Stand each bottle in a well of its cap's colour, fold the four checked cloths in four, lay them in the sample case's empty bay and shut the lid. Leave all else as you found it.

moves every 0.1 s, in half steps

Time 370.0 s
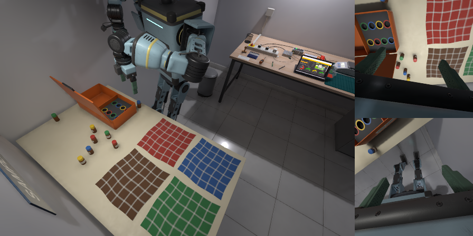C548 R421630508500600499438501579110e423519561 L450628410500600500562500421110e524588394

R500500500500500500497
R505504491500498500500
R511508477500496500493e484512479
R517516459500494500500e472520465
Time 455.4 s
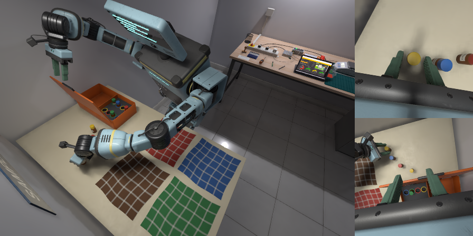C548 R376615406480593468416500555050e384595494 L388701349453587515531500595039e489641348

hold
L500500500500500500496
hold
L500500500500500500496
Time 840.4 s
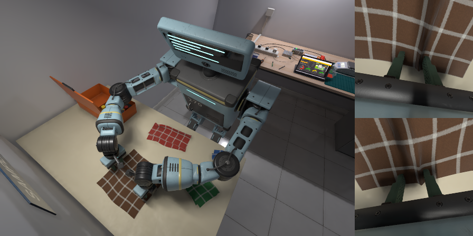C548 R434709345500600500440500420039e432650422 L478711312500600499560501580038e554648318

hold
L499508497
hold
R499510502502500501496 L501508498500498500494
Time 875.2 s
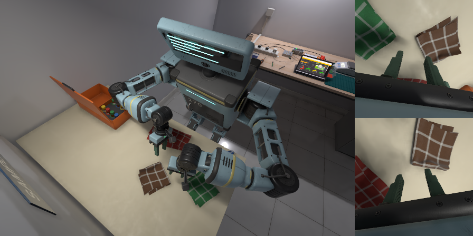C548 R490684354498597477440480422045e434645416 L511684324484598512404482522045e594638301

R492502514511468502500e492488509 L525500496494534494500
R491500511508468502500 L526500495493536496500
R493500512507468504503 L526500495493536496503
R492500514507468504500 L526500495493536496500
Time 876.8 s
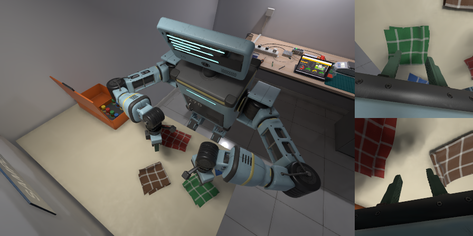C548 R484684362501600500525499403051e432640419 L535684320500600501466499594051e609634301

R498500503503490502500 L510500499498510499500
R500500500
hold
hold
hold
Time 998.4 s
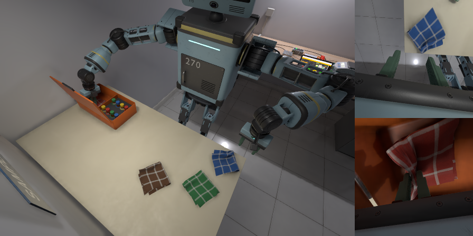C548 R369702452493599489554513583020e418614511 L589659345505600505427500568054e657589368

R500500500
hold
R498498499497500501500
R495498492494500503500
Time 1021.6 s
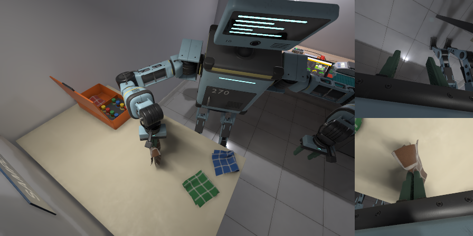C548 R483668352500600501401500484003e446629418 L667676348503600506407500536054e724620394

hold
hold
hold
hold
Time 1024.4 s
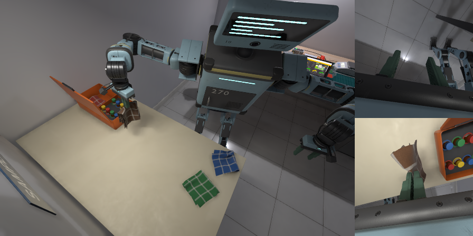C548 R443651401500600501423500564003e444605476 L667676348503600506407500536054e724620394

R455486564501530503500
R456486562500530500500
R457488561500528500500e528484551
R464490553500524500500e524490542
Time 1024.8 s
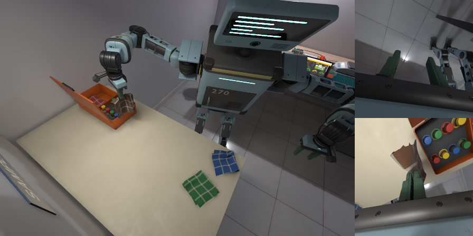C548 R435649413500600501436500577003e451600488 L667676348503600506407500536054e724620394

R472492544502520501500e519492530
R478494533502516501500
R485496521500512500500
R491498511
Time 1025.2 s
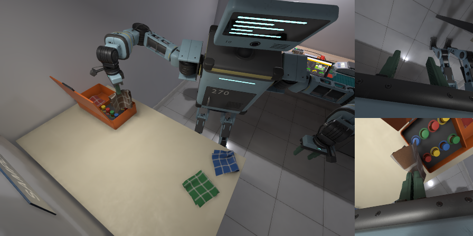C548 R430648421500600501447499585003e454598493 L667676348503600506407500536054e724620394

hold
hold
hold
hold
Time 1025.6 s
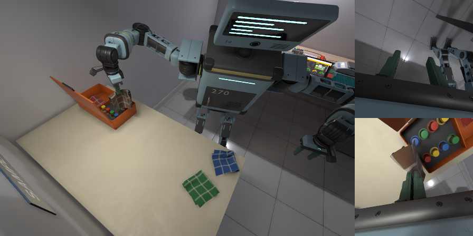C548 R430648421500600501447499585003e454598494 L667676348503600506407500536054e724620394

hold
hold
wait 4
R492500509500508500500
R482500522500514500500
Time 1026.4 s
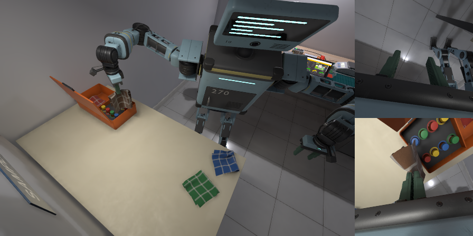C548 R429648422500600501449499586003e455598494 L667676348503600506407500536054e724620394

R474498536500522500500
R469500545500528500500
R465500551501532503500
R463500555501532503500
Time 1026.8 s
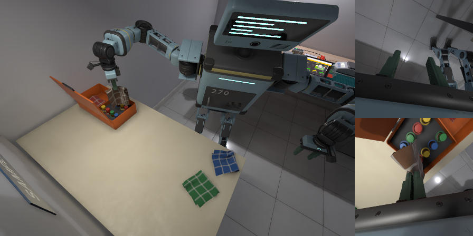C548 R423648431500600501466499594003e459596499 L667676348503600506407500536054e724620394

R464500558500532500500e519498523
R466500559500532500500e517500522
R466500559502534501500
R467500560502534501500
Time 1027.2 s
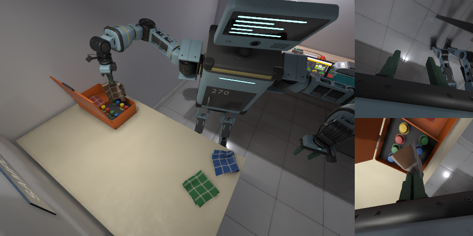C548 R415648444500600501490499600003e463595503 L667676348503600506407500536054e724620394

R469502561502532501500
R470502563499530502500
R470502566499528502500
R471502569502528501500
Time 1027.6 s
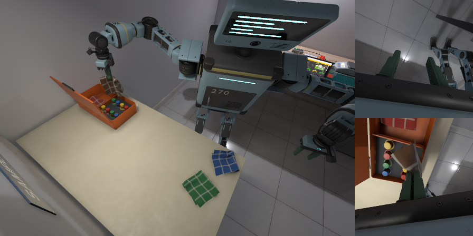C548 R408648457500600500513500599003e467594507 L667676348503600506407500536054e724620394

R473504570502526501500
R475508571500526500500e512508514
R476508572500526500500e511510513
R477512570502528501500
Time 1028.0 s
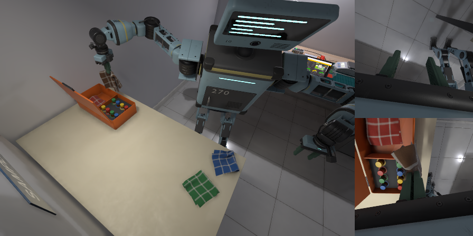C548 R402649473500600500533499595003e470595510 L667676348503600506407500536054e724620394

R479516567502528501500
R481522561502528501500
R482538550499522502500
R487552539499512502500
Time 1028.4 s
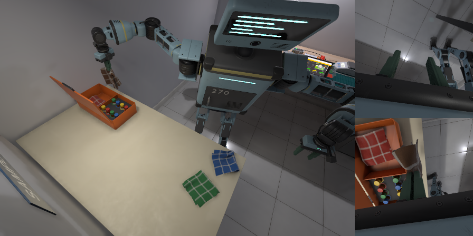C548 R398655486500600501550499586003e471597511 L667676348503600506407500536054e724620394

R492554525500506500500
R495546516500506500500
R497534510
R499524506502502501500
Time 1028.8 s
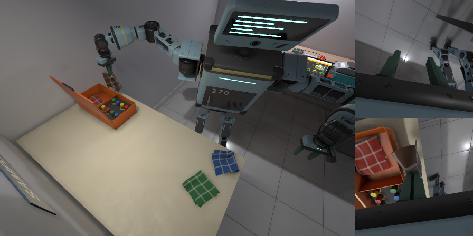C548 R396665490500600500554500584003e470601512 L667676348503600506407500536054e724620394

R499514502
hold
R500500500
hold
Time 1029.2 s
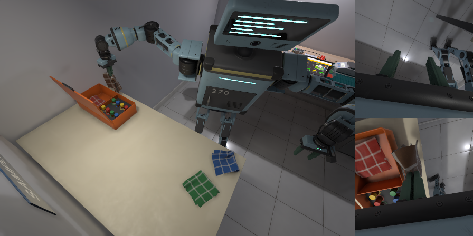C548 R396667491500600501554499584003e470602512 L667676348503600506407500536054e724620394

hold
hold
hold
hold
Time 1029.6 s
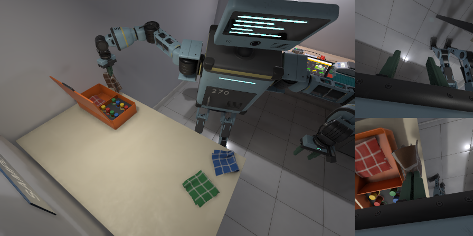C548 R396667491500600501554499584003e470602512 L667676348503600506407500536054e724620394

hold
hold
hold
hold
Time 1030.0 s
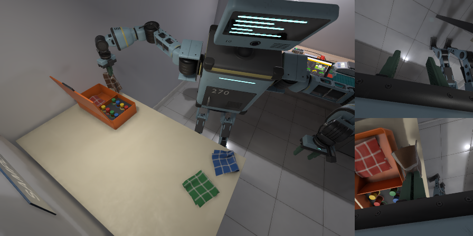C548 R396667491500600501554499584003e470602512 L667676348503600506407500536054e724620394

hold
hold
hold
hold
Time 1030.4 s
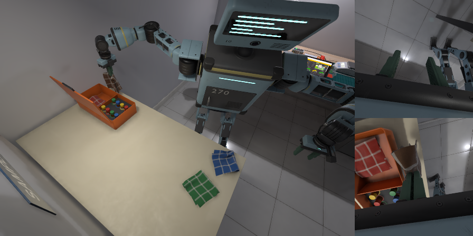C548 R396667491500600501554499584003e470602512 L667676348503600506407500536054e724620394

hold
hold
hold
hold
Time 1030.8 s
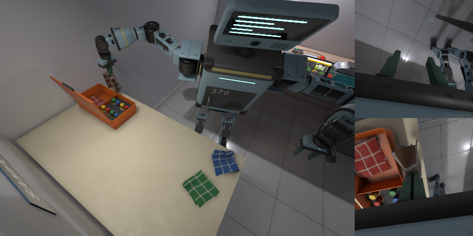C548 R396667491500600501554499584003e470602512 L667676348503600506407500536054e724620394

R497504494501502498500
R492506486
R486510480504500498500
R482514475504500498500
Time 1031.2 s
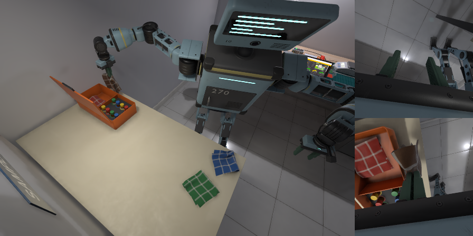C548 R395668488501600502555497584003e467602510 L667676348503600506407500536054e724620394

R481516470506500497500
R481516470506500497500
R481518470506500497500
R481518470
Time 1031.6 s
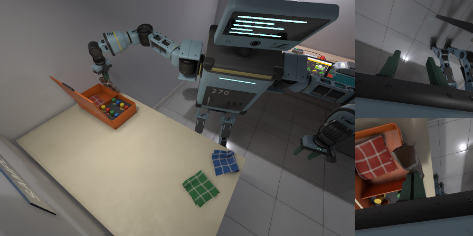C548 R391671483503600506554493584003e460603503 L667676348503600506407500536054e724620394

R481516470504500498500
R481516470506500497500
R479516469
R477518468
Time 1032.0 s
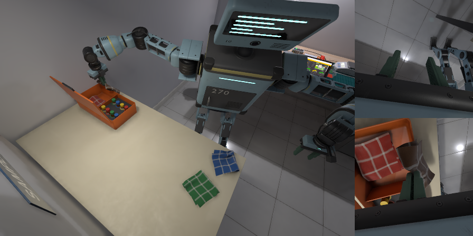C548 R386676475506599510554489583003e454605495 L667676348503600506407500536054e724620394

R479518469
R480516467
R480516467
R480518467
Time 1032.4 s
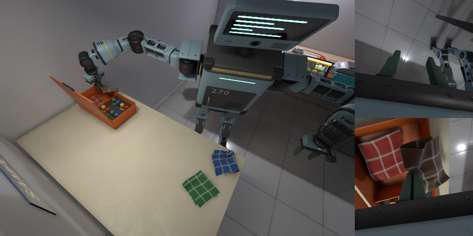C548 R382679468506599510554489583003e449608488 L667676348503600506407500536054e724620394

R479520469
R479520469499500502500
R479522469496500502500
R481524470496500502500
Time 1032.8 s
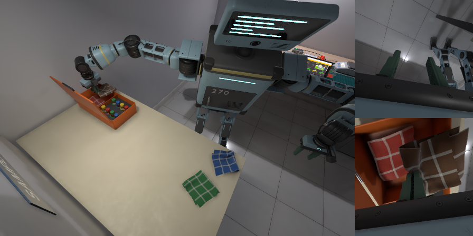C548 R377684461505600509554490584003e445611480 L667676348503600506407500536054e724620394

R480524472495500504500
R481526473495500504500
R485530477495500504500
R490534482495500504500
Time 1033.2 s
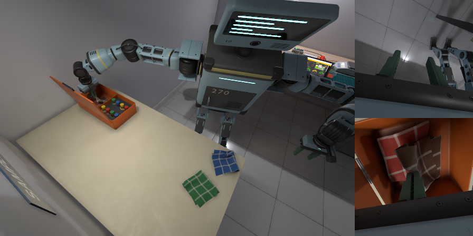C548 R373690455503600505554494584003e443614474 L667676348503600506407500536054e724620394

R491530488494500503500
R493526491494500503500
R496520495
R498514496
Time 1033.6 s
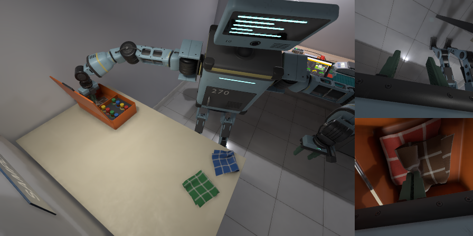C548 R372696453500600502554499584003e442616471 L667676348503600506407500536054e724620394

hold
R500502500
hold
hold
R500500500499500502523
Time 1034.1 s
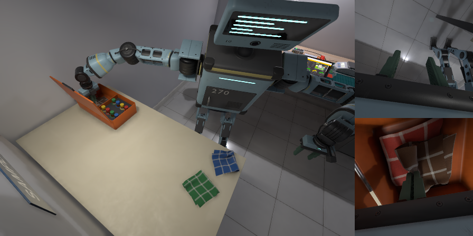C548 R372697453500600501554499584003e442616470 L667676348503600506407500536054e724620394

R500500500
hold
hold
hold
hold
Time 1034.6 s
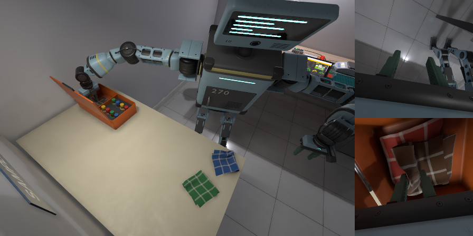C548 R371697453499600501554499584026e442616471 L667676348503600506407500536054e724620394

R498500496497500501500
R492498486491500504500
R490486482487500506500
R492466486489500507500
